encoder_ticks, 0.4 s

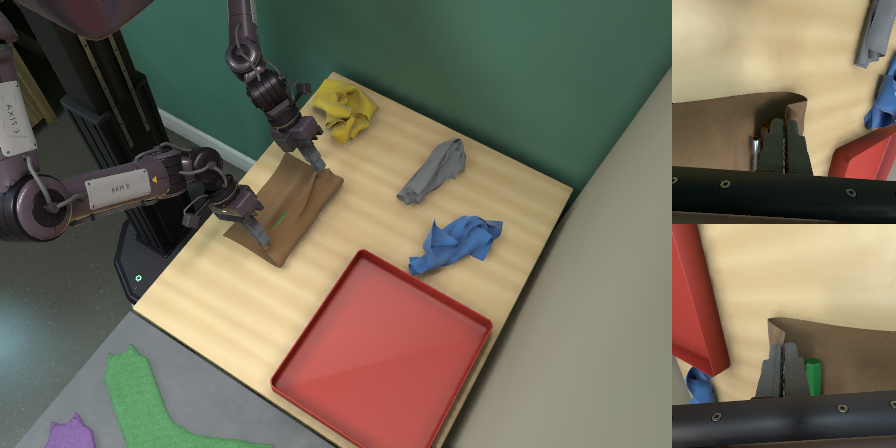R joints 38 34 -112 93 23 -60 -2, 383 -94 855, 60 -1 -80, -80 0 -60, 2. L joints -11 27 -51 95 30 -41 -58, 382 122 858, 60 0 -80, 80 0 60, 2. Torso joints 945. Base. Camera 799 -510 1957, -24 42 -88, 85 53 2
2475,2430,778,3108,2310,1368,2029,2,1923,2361,1467,3133,2393,1581,1384,2,945,0,0,2048

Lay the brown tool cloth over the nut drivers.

2495,2373,644,3058,2494,1356,1995,0,1911,2353,1427,3092,2473,1674,1370,5,945,0,0,2048
